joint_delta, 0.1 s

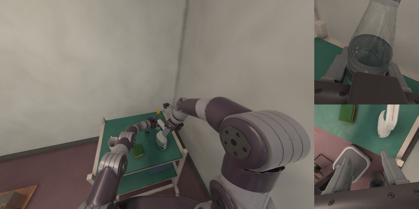R joints -12 11 -6 117 18 46 132, 419 -62 1131, 16 26 -95, 75 -65 -5, 54. L joints -4 87 10 34 -72 -52 47, 727 -24 903, 57 -79 -22, -81 -58 -1, 62. Torso joints 727. Camera 32 0 1617, 80 0 -61, 0 -100 0

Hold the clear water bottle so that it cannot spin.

R500500500501500499500500 L500484508511503499495496
